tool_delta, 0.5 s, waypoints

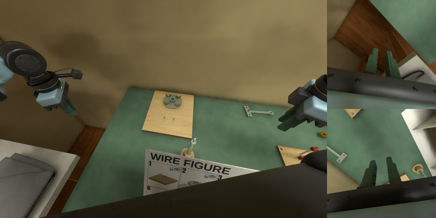R 365 316 193, 0 100 0, -57 0 -82, 23. L -348 370 281, 0 100 -1, 34 -1 -94, 17. Base. Head -10 52. Camera 531, 0 79 62, 100 0 0

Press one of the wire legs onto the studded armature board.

R621508500500500526503 L500500500500500500500 B500500500
